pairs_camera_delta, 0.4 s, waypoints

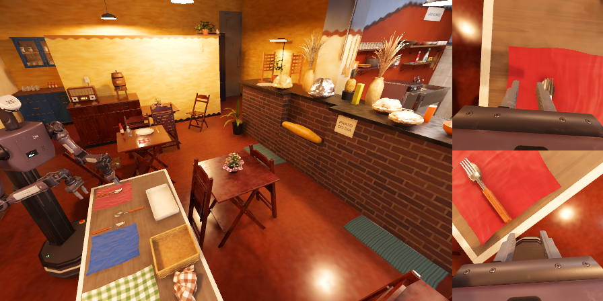R -1062 331 1453, 33 81 48, -8 53 -84, 45. L -892 267 1608, 28 76 58, 46 43 -78, 32. Base. Camera 1065, -1 -87 -49

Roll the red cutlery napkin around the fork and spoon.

R: position x=+10 y=-22 z=+59 rotation rx=-0.7 ry=-11.6 rz=-10.3 grip=-9 | L: position x=+20 y=-10 z=+25 rotation rx=-0.6 ry=-0.4 rz=+0.9 | base forward=+0 left=+0 turn_left=+0.0
